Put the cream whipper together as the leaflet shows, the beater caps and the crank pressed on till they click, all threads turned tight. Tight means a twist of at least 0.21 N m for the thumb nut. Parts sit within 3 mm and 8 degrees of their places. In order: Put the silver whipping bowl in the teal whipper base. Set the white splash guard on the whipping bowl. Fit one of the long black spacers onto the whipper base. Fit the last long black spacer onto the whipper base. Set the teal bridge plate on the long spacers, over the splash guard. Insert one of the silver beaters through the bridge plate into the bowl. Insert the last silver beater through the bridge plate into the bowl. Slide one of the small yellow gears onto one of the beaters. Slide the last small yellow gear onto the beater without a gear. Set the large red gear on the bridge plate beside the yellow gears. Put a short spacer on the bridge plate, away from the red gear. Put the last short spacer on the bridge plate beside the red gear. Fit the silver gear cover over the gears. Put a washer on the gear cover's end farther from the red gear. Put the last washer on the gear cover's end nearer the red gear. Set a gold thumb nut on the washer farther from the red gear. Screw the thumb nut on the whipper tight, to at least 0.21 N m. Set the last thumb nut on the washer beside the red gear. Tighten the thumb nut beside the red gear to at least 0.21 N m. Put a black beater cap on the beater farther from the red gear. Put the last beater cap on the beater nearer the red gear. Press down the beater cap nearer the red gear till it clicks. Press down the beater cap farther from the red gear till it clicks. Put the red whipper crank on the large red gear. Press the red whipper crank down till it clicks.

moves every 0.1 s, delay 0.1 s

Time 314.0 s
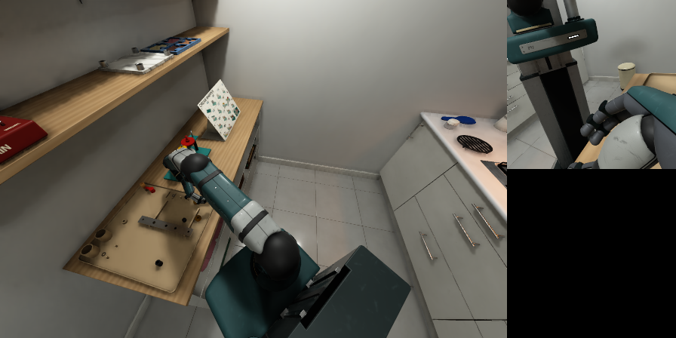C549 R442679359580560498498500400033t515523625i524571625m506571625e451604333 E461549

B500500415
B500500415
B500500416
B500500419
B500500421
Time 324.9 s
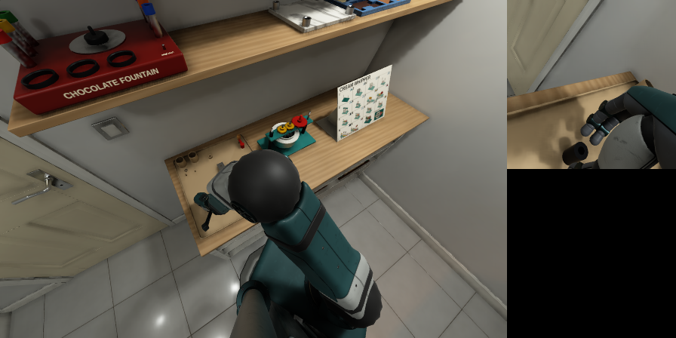C560 R445688306500600500419500559033t515523625i524571625m506571625e502555270 E527559

R500507500
hold
R501500500
hold
Rt500506500i500497501m500495500
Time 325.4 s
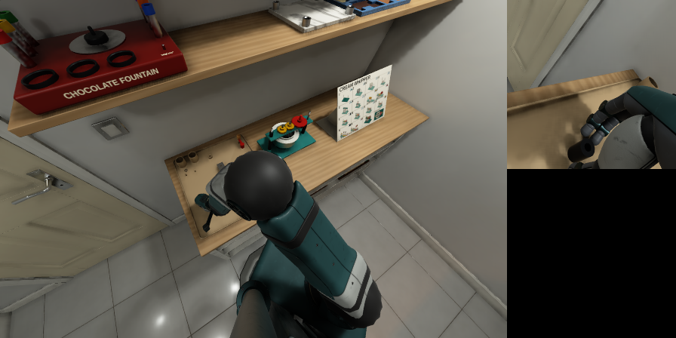C560 R445691306500600500419500559033t515523625i524571625m506571625e500557271 E527559

hold
Ri500496500m500495500
Rt500505500i500494500m500495500
Rt500504500i500494500m500495500
Rt500504500i500494500m500495500
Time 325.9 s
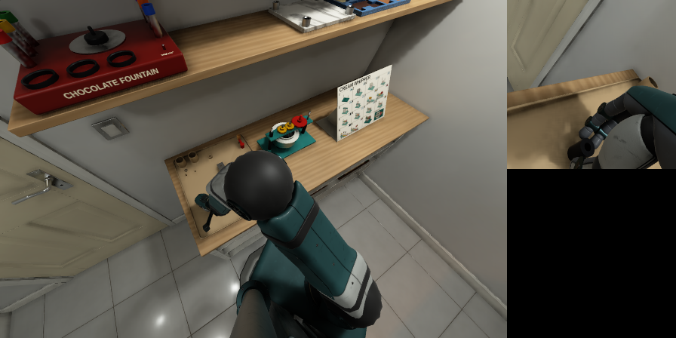C560 R445691306500600500419500559020t515530625i524565626m506564625e500557271 E527559

Rt500505500i500494500m500495500
Rt500500499i500498500m500495500
Rt500501499i500498499m500499499
Rt501510497i499494498m500497498
Rt502518495i498491497m500495497
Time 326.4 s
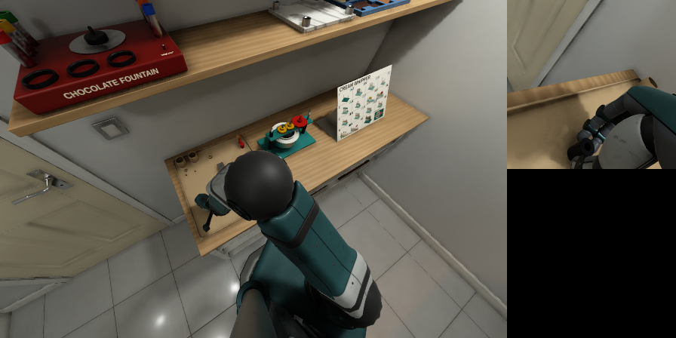C560 R445691306500600500419500559014t515531624i524561626m506559625e500557271 E527559

Rt502519494m500493497
Rt502517495i498490497
Rt502516495
Rt502515495
Ri498489496
hold
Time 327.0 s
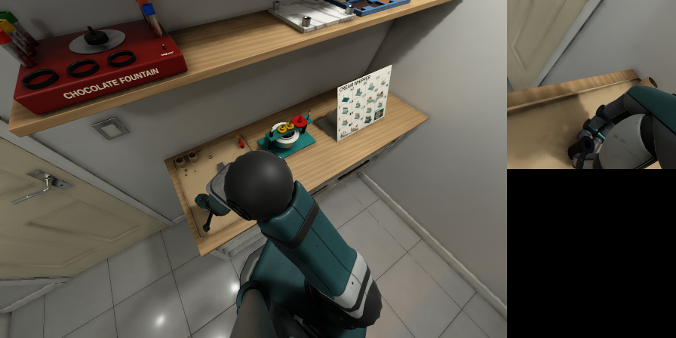C560 R445691306500600500419500559010t515534624i524561626m507558625e500557271 E527559

hold
hold
R502488502
R506477505500502500500
R518475515500505500500
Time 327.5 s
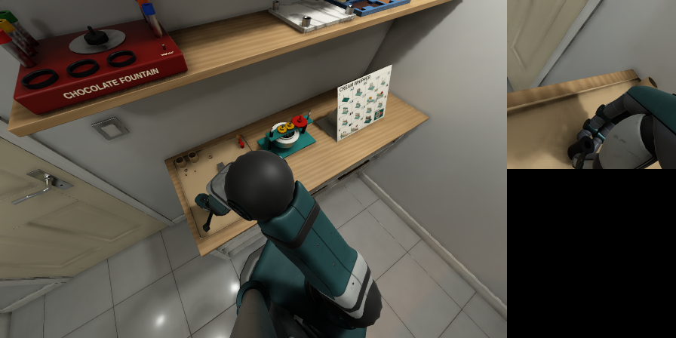C560 R446689306500600500419500559010t515534624i524561626m507558624e501556271 E527559

R530480527500509500500
R536483535500511500500
R540485537500512500500t502518494i498488496
R542485538500513500500t503520493i498487496m499493497
R543486539500513500500t503522491i497486495m499492496
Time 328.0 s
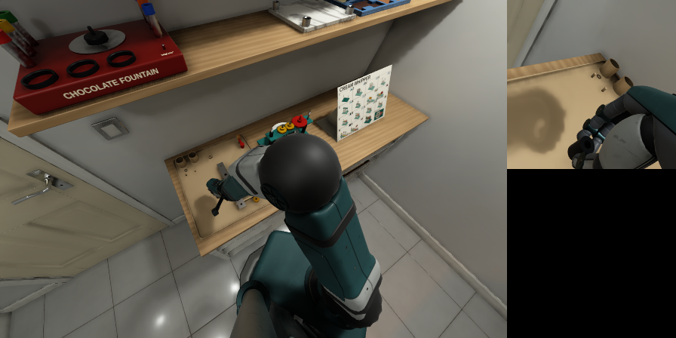C560 R460678320500600500430499571010t515534624i524561626m507558624e513548272 E527559

R542486539500513499500
R543486539500512499500t503522492i496484494
R543485539500512499500t503521492i497483494
R544485539500512500500
R543485539501512500500
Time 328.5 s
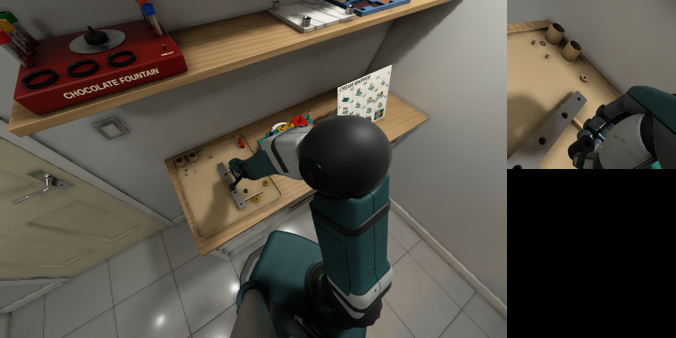C560 R482671339500600500448500585008t515536624i524562626m506556624e525545275 E527559

R543485539501512500500
R543486539500511500500
R544486539500511499500
R544486539500511499500
R544485538501510500500
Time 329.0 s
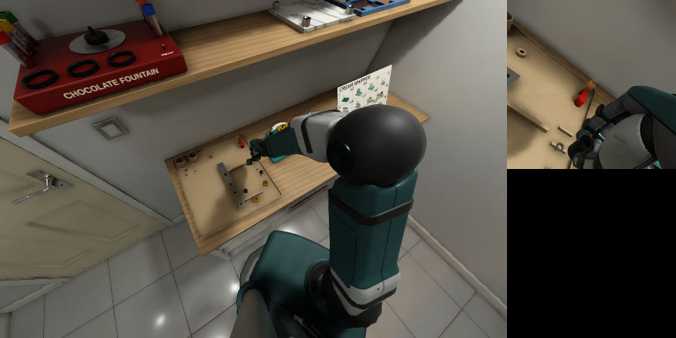C560 R503663360500600500468500595008t515536624i525561626m506556624e535544278 E527559

R543485538501510500500
R543485538500510500500
R543486537500509500500i496483493m500494498
R543486537501508499500
R542485537501508499500
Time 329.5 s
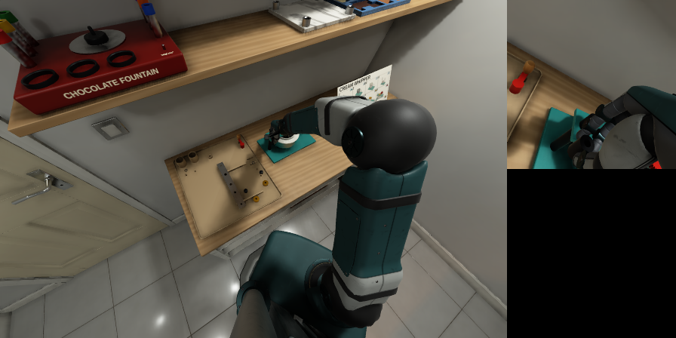C560 R525655380500600500486500599008t515536624i525561626m506556624e543547284 E527559

R542485537500508500500
R542486537500508500500t503518493i496484494m500496498
R542486537501507500500t503516495i496485495m500497499
R543485537501507500500t503518493i496484494
R542485536501507500500t503521492i496483493m500495498
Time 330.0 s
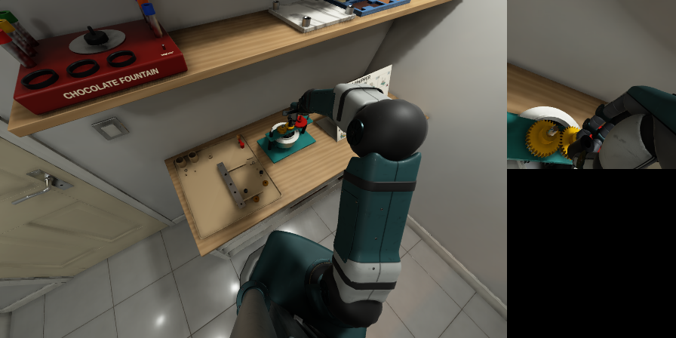C560 R546647400500600500500500600008t515535624i525561626m506556624e550553293 E527559

R540486535501506500500t503519493i497484494m500496498
R538487533501505499500t503521492i497483494
R534490529501504499500t503519493i497484494
R528494524500504500500t503521492i496483493
R519503517t503518493i496484494
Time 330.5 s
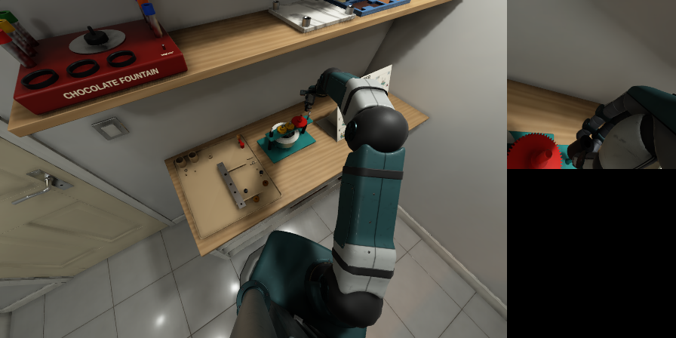C560 R567640418500600500511500599008t515535624i525561626m507556624e558566303 E527559

R512511510501501500500t503517494i496485494m500498499
R506510504t503515495i497486495
R502504501
Rm500499500
R500500500500500500500
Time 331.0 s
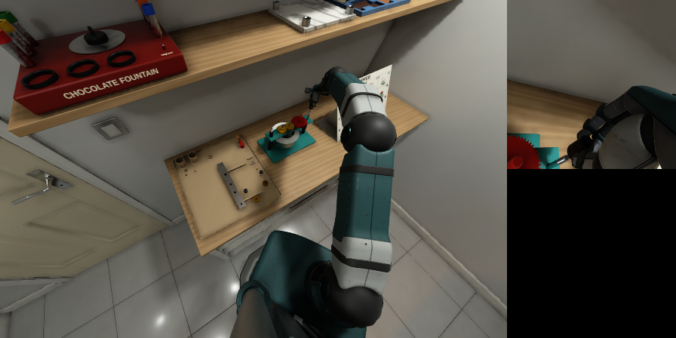C560 R572643423500600500514500599009t516535624i524561626m507556624e560573308 E527559

hold
hold
R501501499502501500500
R501503498503502501500
R501504497503502501500
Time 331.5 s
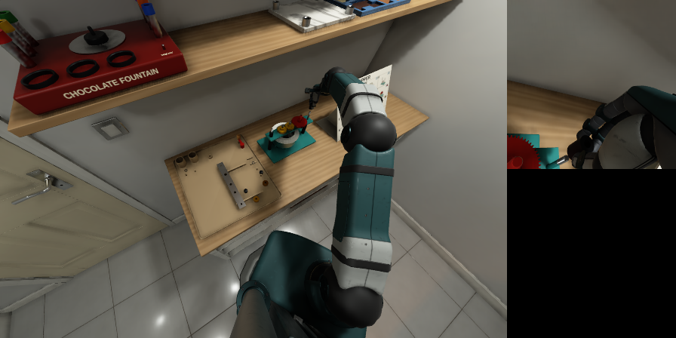C560 R572644423500600501514499599009t516535624i525561626m507556625e560573307 E527559

R501505497503502501500
R501505499
R500505500
R500506500
R500506500
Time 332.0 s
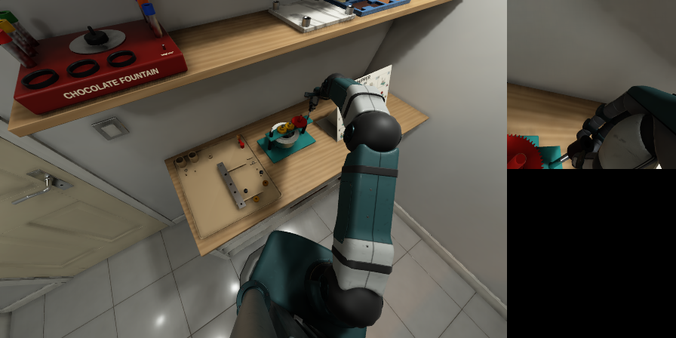C560 R573646422499600505517495598009t516535624i525561626m507556625e560571307 E527559

R500505500
R500505500
R500506500
R500506500
R501506500
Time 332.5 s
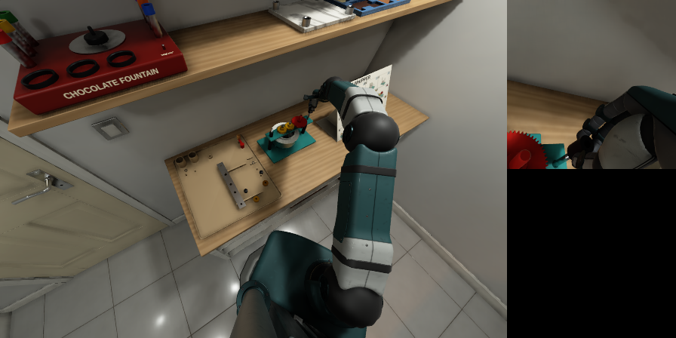C560 R573649422499600505517495598009t516535624i525561626m507556625e560572307 E527559

R501506499
R500506499
R500506500
R500506500
R500505500
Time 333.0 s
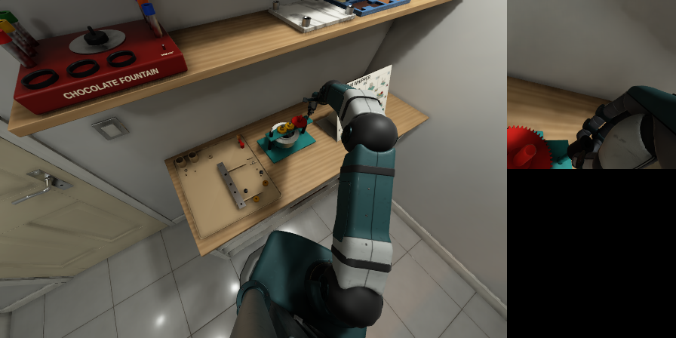C560 R573652422499600505517495598009t516535624i525561626m507556625e561573308 E527559

R500505500
R500505500t502515495i497485494
R500506500
R500506500
R500505500
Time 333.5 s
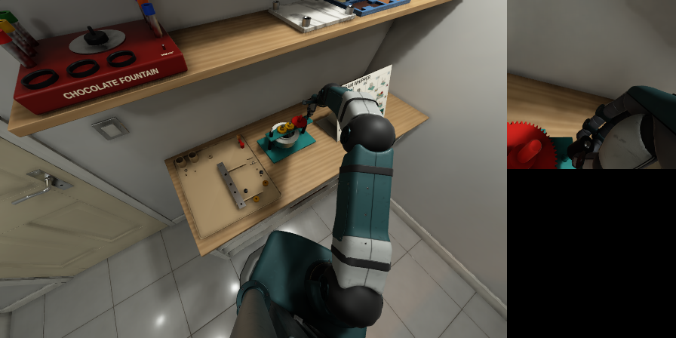C560 R573656422499600505517495598009t515535624i525561626m507556625e561574308 E527559

R500505500
R500506500
R500506500
R500506500
R500505500
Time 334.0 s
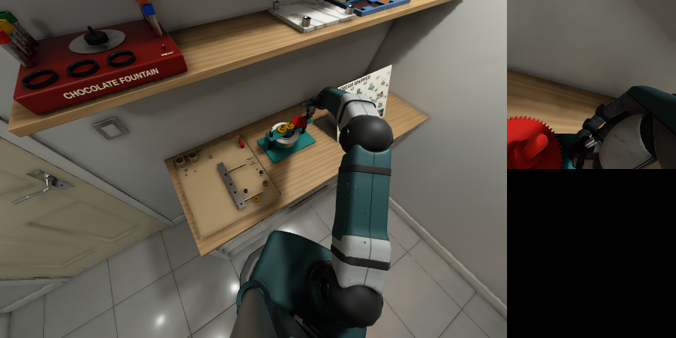C560 R573659422499600505517495598009t515535624i525561626m507556625e561576309 E527559

hold
hold
R501500500
hold
R500500500t502512496i497489496
Rt501504499i499496499m500499500
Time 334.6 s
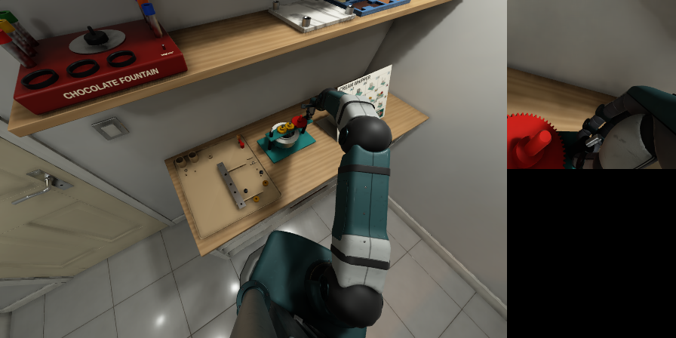C560 R573660423499600505517495598009t515535624i525561626m507556625e561576310 E527559

Rt500499500i500501500m500501500
Rt500497500i500503500m500504500
Rt500495500i500505500m500506500
Rt500490500i500509499m500514500
Rt500492500i499506499
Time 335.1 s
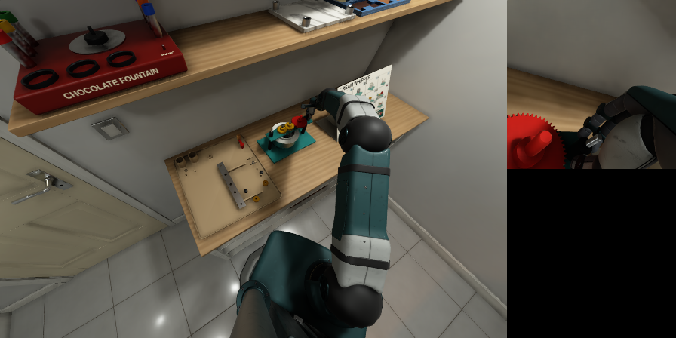C560 R573660423499600505517495598018t515530624i525566626m506561625e561576310 E527559

Rt500496500i499503500m500507501
hold
Ri500499500
R500498500m500499500
R500486500
R500472500
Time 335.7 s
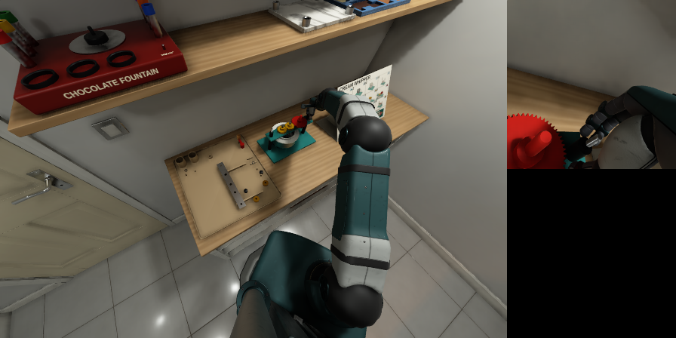C560 R573660423499600505517495598030t515524624i524569625m506570626e561576309 E527559

R500465499
R500467499
R500480500
R500492500
hold
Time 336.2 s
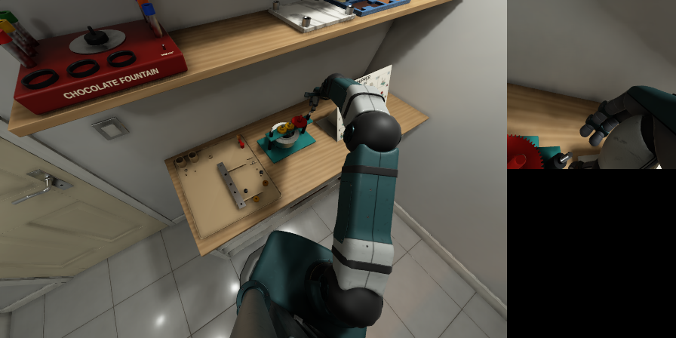C560 R573645423499600505517495598030t515524624i524569625m506569626e560571306 E527559

hold
hold
hold
R500501500
hold
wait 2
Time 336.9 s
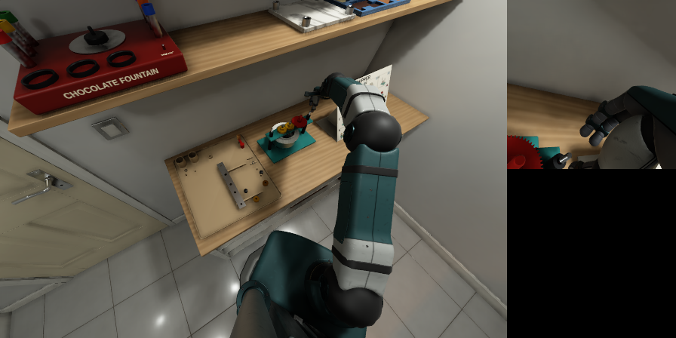C560 R573645422499600505517495598030t515524624i524569625m506569626e560571306 E527559

Rt500499500i500502501m500499499
Rt500491501i499511502m499491494
Rt500478502i497523502m499478477
Rt500470500i495530499m499477462
Rt500472497i492525496m502486462
Rm502496476
Rm500498490
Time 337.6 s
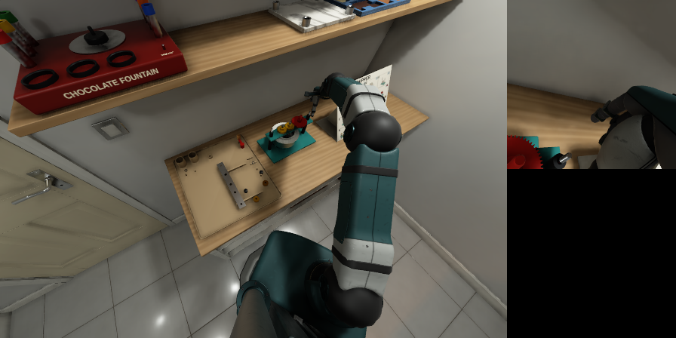C560 R573645422499600505517495598066t515493624i517603625m506544584e560571306 E527559

Rm500499494
Rm500500495
hold
hold
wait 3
R486500493500498500500t500512502i500492501
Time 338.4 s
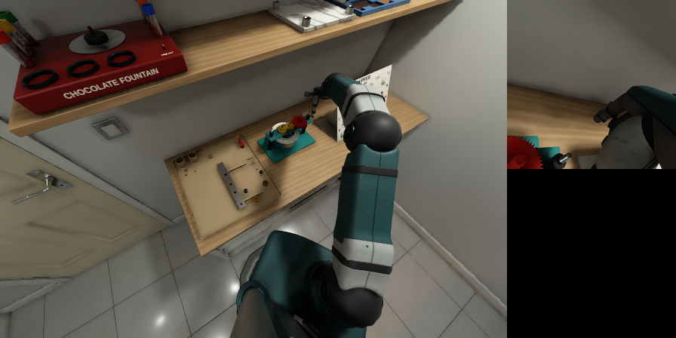C560 R573645422499600505517495598071t515488623i515603624m506544574e560571306 E527559

R471500484500496500500t500516500i500487501
R461500478500495500500t500515498
R457501475500494501500t500511492i500494498
R455503473499494501500t501512485i500493489
R454503472499494501500t501510486i501489483
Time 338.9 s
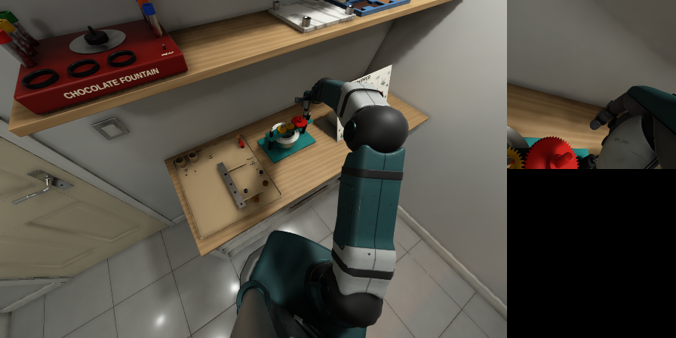C560 R558646414498600506510495599046t515506621i515590626m506544574e554562301 E527559

R454504472499493501500t501511490i501490484
R455505471499493501500t500505495i501492491
R456507470499493501500t500504498i500497497
R456507469499493501500t500500499
R457508468499493501500t500503499i500498499
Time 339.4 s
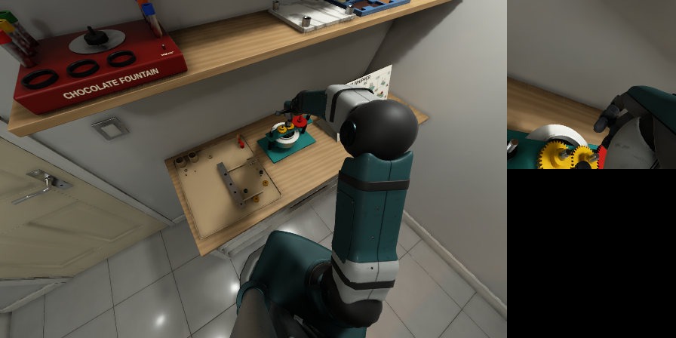C560 R534648399496600504497495600025t516519606i517575608m506544574e546552292 E527559

R458510467498493501500t500501500i500499500
R459512466498492500500t500503500i500495499m500500499
R459512466499492500500t500499501i500500501m499500500
R461514464499492501500t500503499i500496499m500500499
R463515463499493501500t501499500i500502501m500500501
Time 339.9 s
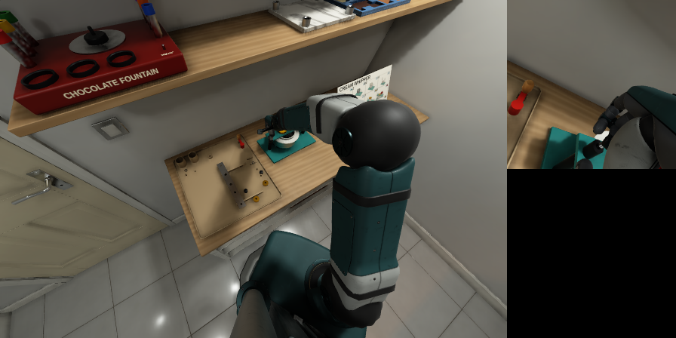C560 R513654381495600502483497599021t516521606i517572607m506544574e539547285 E527559

R465517462499492501500t500499500
R466518461499492500500
R467519461499492501500
R468519461499492501500
R468520460499492500500
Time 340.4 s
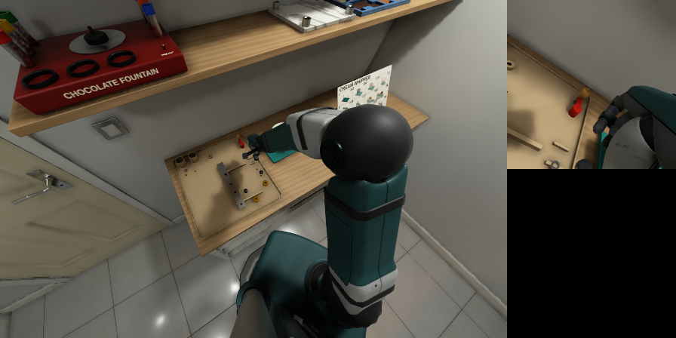C560 R495663361494600501470498595023t516521606i517574608m506544574e532546280 E527559

R469520460499491500500
R469520460499491500500
R470519462499492501500
R473518466499492501500
R477518471499493500500
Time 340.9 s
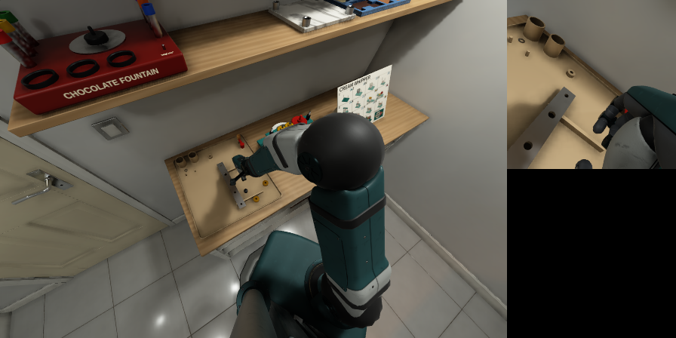C560 R480674340494600498455499589023t516521606i517574608m506544574e524547278 E527559

R484520480499495500500
R491521488
R495513494
R498504497
R499500499500500500500
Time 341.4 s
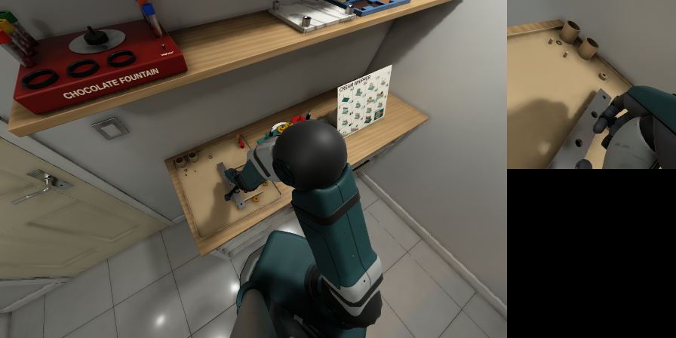C560 R473683331494600497448500585023t516521606i517574608m506544575e517551279 E527559

hold
R500502500
R500509500500501501500
R500518500499502501500
R500521501499502501500
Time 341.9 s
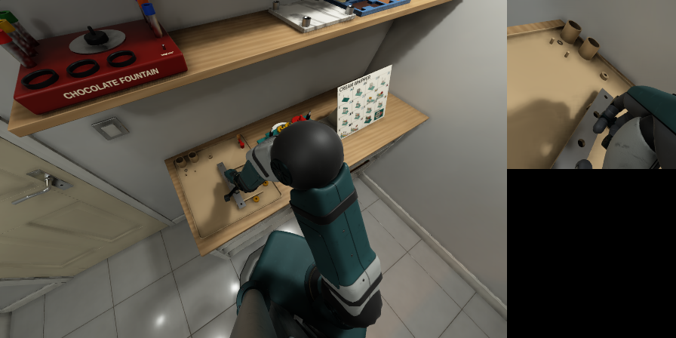C560 R473685331494600497448500586023t516521606i517574608m506544575e516553281 E527559

R501520501499502501500
R501515500500502501500
R501510499500502501500
R501506499
hold
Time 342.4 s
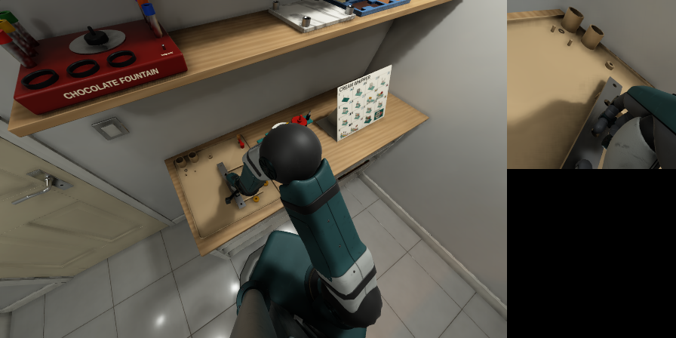C560 R472693331491600496451499587023t516521606i517573607m506544575e512559286 E527559

hold
Rt502511501i501489501
Rt501505500i500496500m500500499
Rt501510498i501492498m500500497
R500505500500500500500t501513496i502489494
Ri502489495m500500497
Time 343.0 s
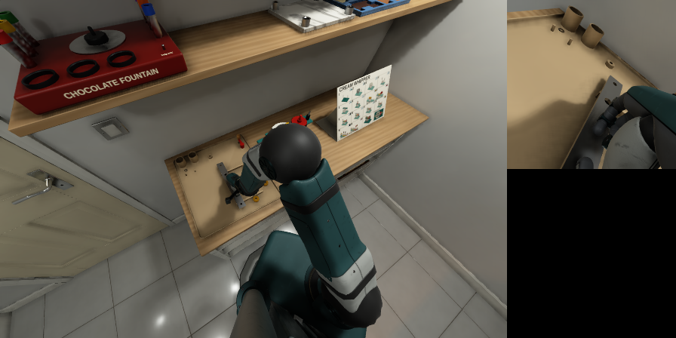C560 R472693331491600495452500588019t516523606i517570607m506544573e512559286 E527559

Rt502515496i502487494m500500497
Rm500500497
Rm500500497
hold
Rm500500497
hold
Rm500500497
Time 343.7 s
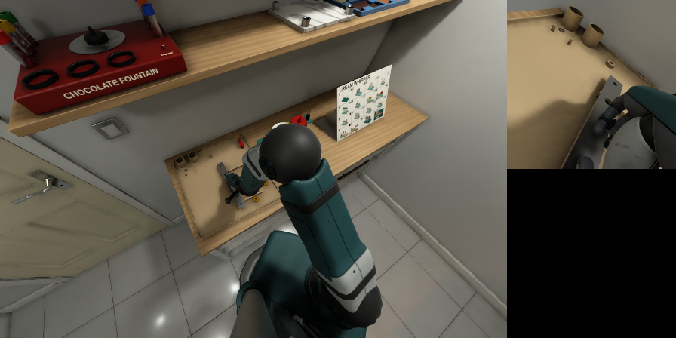C560 R472693331491599495452500588019t516523606i517570607m506544567e512559286 E527559

hold
R500504501m500501498
R500502501
R500500501
R500497500
R500494500
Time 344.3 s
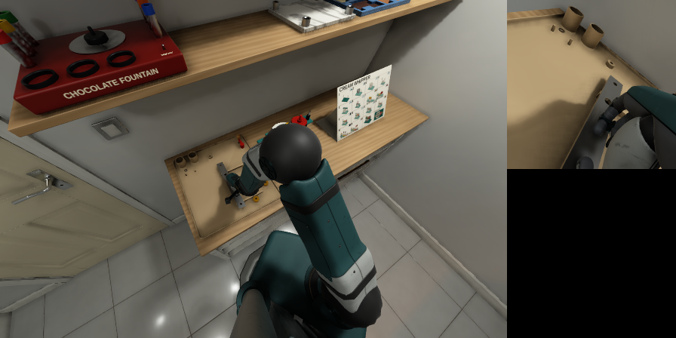C560 R472693331491599495452500588019t516524606i517570608m506545564e512558285 E527559

R501491501
R501491501
R501491500
R506492500500501500500
R515496500500503500500
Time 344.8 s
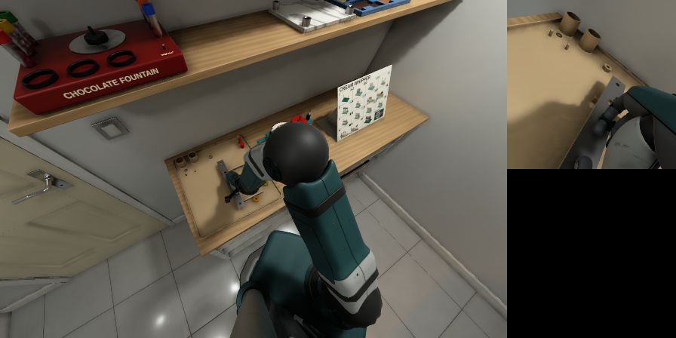C560 R473689331491599495452500588019t517524607i517570608m506545564e514556283 E527559

R526499501500505500500
R534500501500507500500
R538499502500508500500
R540500502500509500500
R541500504500509500500
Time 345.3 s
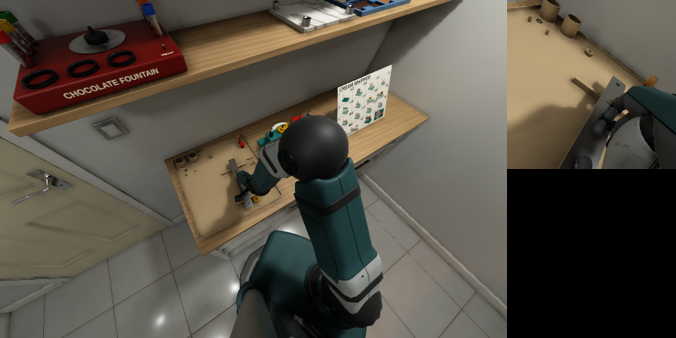C560 R486688331491599496461500592019t517524607i517570608m506545564e521553284 E527559

R541500505500509500500
R541500506500510500500
R541500507500510500500
R541500508500510499500t500514494m500500499
R541501509500510499500
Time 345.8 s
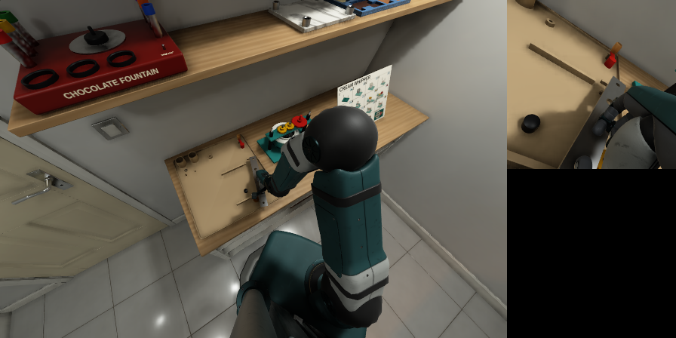C560 R507689334490599498478500598019t517524607i517570608m506545564e530551287 E527559

R541501510500511500500
R541500511501511500500
R541500511501510499500
R540501512500510499500
R540501513500511500500
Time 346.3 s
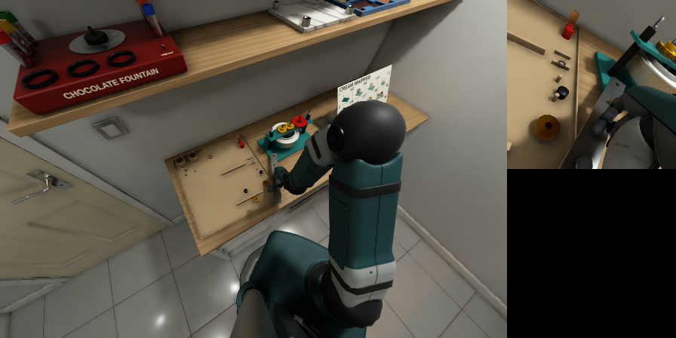C560 R528689339490599500497500600019t517524607i517570608m506545563e541551290 E527559

R540501514500510500500
R540501515500510499500
R539501516500509500500
R538500516500509500500
R538500516501509500500
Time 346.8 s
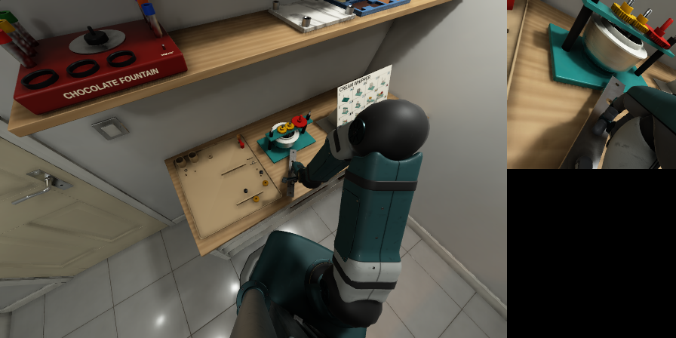C560 R547690347490599501516501599019t517524607i517570608m506545563e551553292 E527559

R538501517501508499500
R538502518500508499500
R537501519500507500500
R536501518500507500500
R535501518501506500500
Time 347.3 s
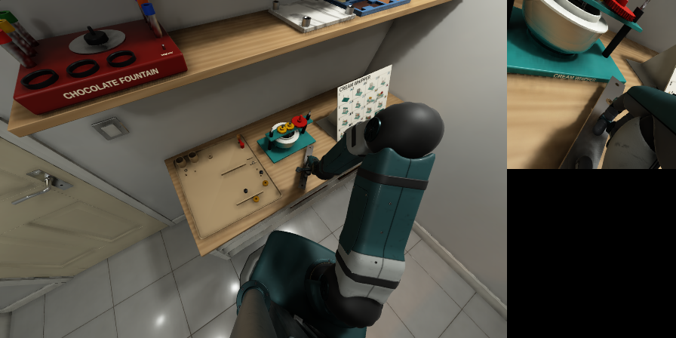C560 R567691356490599503531501595019t517524607i517570608m506545563e561556295 E527559

R533501518501506500500
R529500517501505500500
R523500513500504500500
R516500508
hold
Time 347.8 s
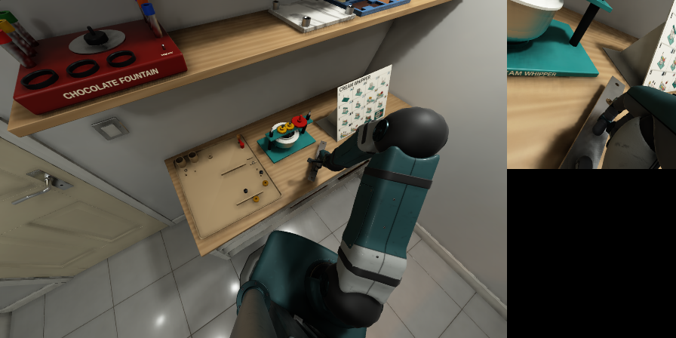C560 R582691365490599504541501591019t517524607i517570608m506545563e568561297 E527559

R503499501501500499500
hold
hold
R500504500502504503500t499514494i503486494
R499508500503509506500
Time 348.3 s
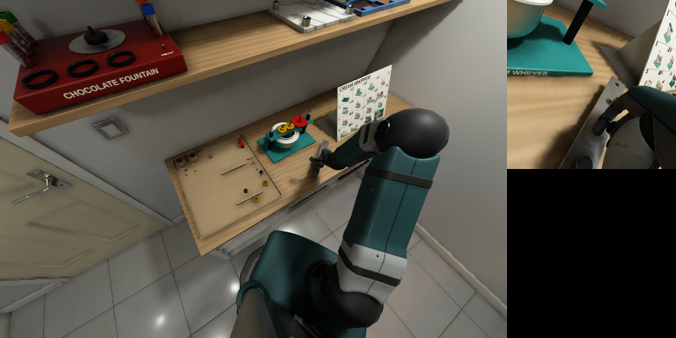C560 R584691367491599504541500591019t517524607i517570608m506545563e569561298 E527559

R499511500504511507500
R499510501504510507500
R499509500504509506500
R499507500504508505500
R500504500502505503500
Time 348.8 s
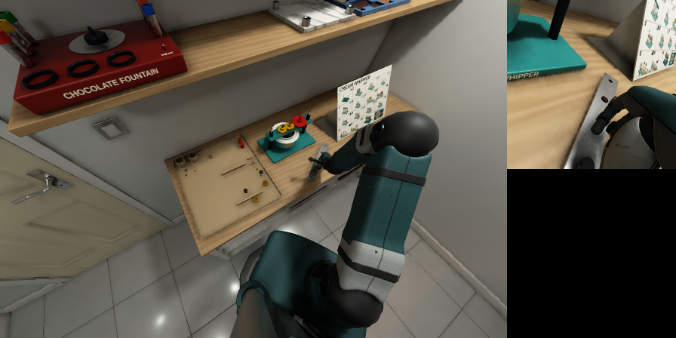C560 R583696367480597513556500583018t515524606i518570608m506545563e570565301 E527559

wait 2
Rt502510497i501489496
R500501500500500500500t500504499i500496499
Rt500499500i500501500
Rt500496500i500503500
Rt500495501i500505500
Rt499496501
